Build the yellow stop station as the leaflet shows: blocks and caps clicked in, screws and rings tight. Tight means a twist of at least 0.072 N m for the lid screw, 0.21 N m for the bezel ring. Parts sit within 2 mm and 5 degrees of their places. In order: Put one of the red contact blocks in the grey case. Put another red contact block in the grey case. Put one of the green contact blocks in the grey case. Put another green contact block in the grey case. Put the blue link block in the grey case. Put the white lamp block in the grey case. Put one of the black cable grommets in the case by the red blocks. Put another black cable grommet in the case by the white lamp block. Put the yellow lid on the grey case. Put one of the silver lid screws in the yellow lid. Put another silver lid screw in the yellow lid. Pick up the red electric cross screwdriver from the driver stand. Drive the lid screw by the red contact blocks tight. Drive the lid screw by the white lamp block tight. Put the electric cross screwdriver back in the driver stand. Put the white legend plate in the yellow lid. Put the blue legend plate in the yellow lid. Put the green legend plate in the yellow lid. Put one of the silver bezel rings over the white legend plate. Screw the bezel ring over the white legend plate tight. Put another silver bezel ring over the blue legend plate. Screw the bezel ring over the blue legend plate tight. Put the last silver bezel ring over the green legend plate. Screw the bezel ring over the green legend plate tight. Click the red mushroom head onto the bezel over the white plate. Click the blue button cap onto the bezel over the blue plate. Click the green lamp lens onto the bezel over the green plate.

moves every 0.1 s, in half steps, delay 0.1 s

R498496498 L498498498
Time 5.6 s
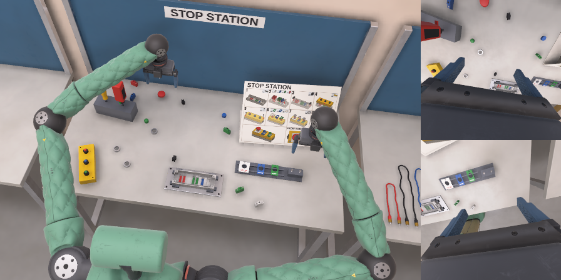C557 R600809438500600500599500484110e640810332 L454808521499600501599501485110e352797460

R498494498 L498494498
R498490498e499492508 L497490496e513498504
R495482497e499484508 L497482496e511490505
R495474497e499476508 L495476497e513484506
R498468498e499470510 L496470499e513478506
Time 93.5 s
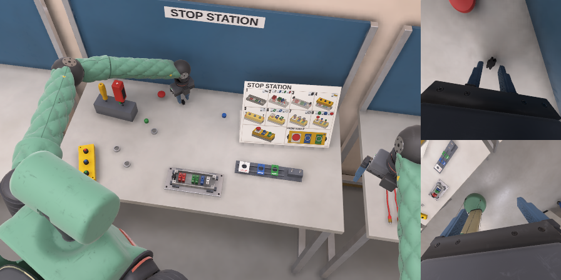C557 R612719356500600500581500441110e599720243 L473872551499600500582501558034e369767496

hold
hold
hold
L496496499
hold
hold
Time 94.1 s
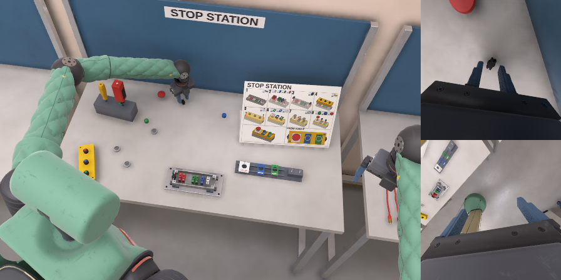C557 R612719356500600500581500441110e599720243 L472872551499600500582501558034e369767496

hold
L496502499500534500500
L496508501500564500500
L496512501500548500500
L496514499500516500500
L496514499
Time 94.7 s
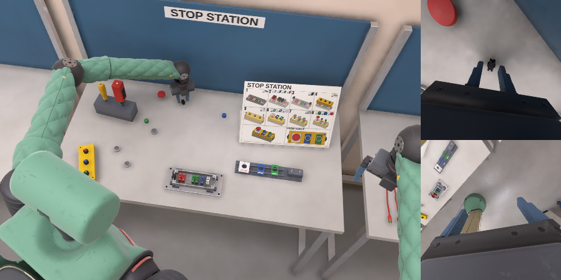C557 R612719356500600500581500441110e599720243 L472874551499600500595501530034e369769495

L498514500
L498508500
L498504500500500500475
hold
hold
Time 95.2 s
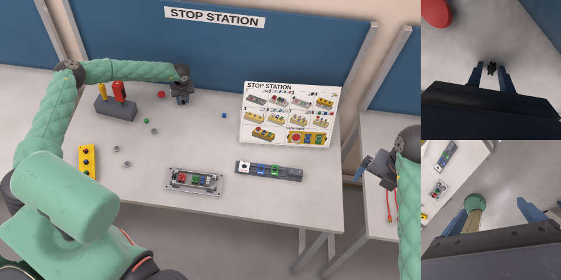C557 R612719356500600500581500441110e599720243 L472878552499600500596501530033e370770495

hold
L498494498
L498484498
L499474496
L507462479500504498500
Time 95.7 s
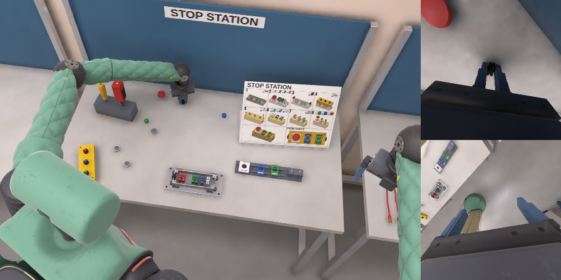C557 R612719356500600500581500441110e599720243 L472876551499600500596501530017e370769495

L514456454500506498500
L521466424500508500500e507482503
L530476401500510500500
L535482394500512500500
L532490396498510500500
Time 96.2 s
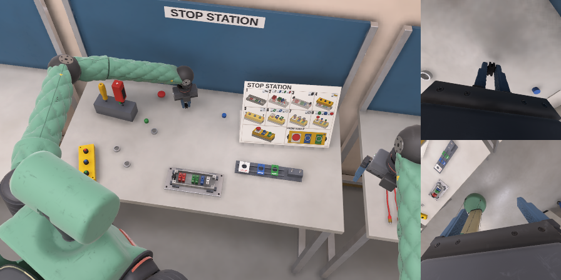C557 R612719356500600500581500441110e599721243 L479867533500600501597500522017e367763496

L530490399498510500500
L530488397498512500500
L529486393500512500500e533496501
L529488393500510500500
L532486396500510500500
